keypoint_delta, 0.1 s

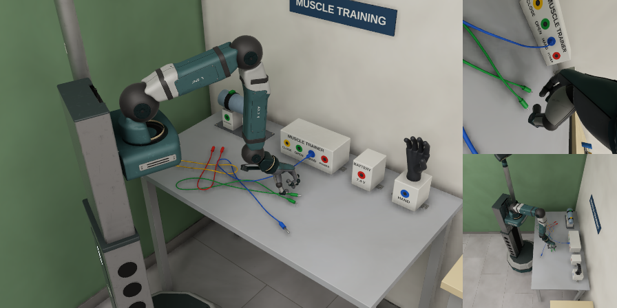R 144 1181 1480, 29 91 -29, 71 0 71, 11, tips 17 28 107, 17 65 108, 6 43 74. Base. Camera 1228, -3 56 83, 100 6 0

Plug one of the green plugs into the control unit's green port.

R501519499503500503497500497t500500500i500500500m500500499 B500500500
